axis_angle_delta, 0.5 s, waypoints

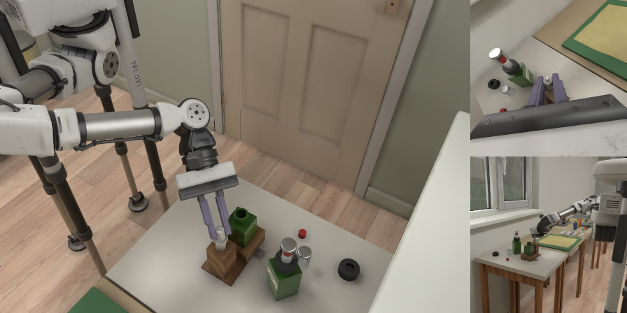R 722 -34 142, 73 -32 -60, -41 -91 -1, 17. Base. Camera 1055 -293 780, -51 47 -72, 68 73 -1

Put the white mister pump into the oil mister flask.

position: -1.1 4.2 8.5; gripper: 1.1
base: 0.0 0.0 0.0
